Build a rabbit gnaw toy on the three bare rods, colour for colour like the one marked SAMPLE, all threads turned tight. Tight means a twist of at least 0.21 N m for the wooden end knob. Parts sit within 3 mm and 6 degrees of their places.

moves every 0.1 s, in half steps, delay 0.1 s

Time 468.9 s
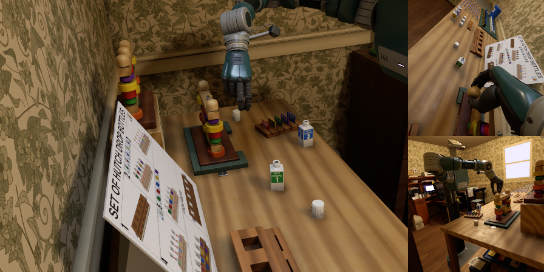C527 R512598494500600500505500400025t515524624i523565625m506564625r490543556l478542551e546545589

R430452546500412500500e465522443
R420462539502416501500e457506415
R417478527502426501500e452498392
R420494516503440500500e457498381
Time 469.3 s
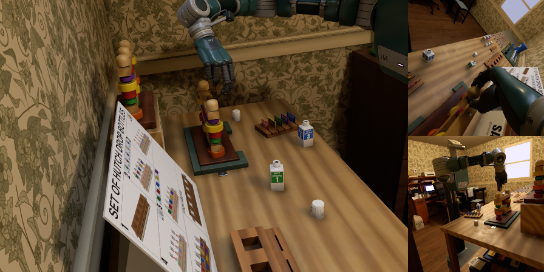C527 R498591502500600499553499415025t515524624i523565625m506564625r490543556l478542551e541548580

R435504505503456500500e470498390
R454508499503472502500e478496408
R477506498e488496445
R496500499503496502500e494498474
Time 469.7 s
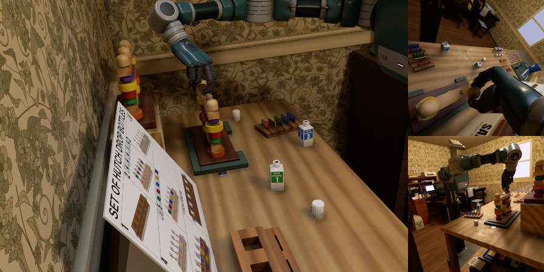C527 R485592504501600498574498433025t515524624i523565625m506564625r490543556l478542551e534548560

Re497502490
hold
hold
R513504507502500501500
